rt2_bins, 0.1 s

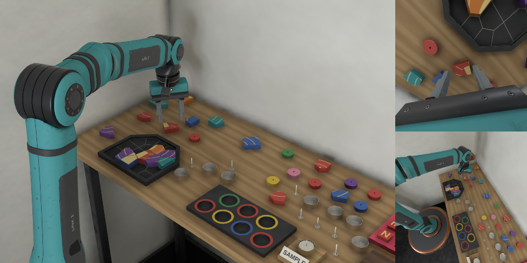R 659 210 52, 0 0 -100, -80 60 0, 54. Camera -423 -929 992, 61 58 -54, 67 -74 -3

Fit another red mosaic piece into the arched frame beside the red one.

0 128 128 121 128 128 131 130
